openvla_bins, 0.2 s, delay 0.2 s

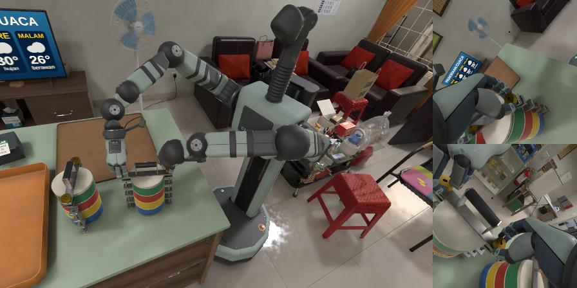R -306 90 724, -14 72 68, 24 69 -68, 19, tips 12 24 104, 20 56 105, 5 55 105, -9 34 51. L -163 84 761, -15 73 67, 40 66 -63, 18, tips 13 -25 104, 20 -56 105, 5 -55 105, -9 -34 51. Base. Camera 810, 15 -73 -67

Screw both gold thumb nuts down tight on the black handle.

128 128 128 123 150 149 12 128 129 128 128 127 128 128 127 128 128 129 127 128 128 127 123 151 150 12 127 131 128 128 128 128 128 126 128 128 127 127 128 128 128
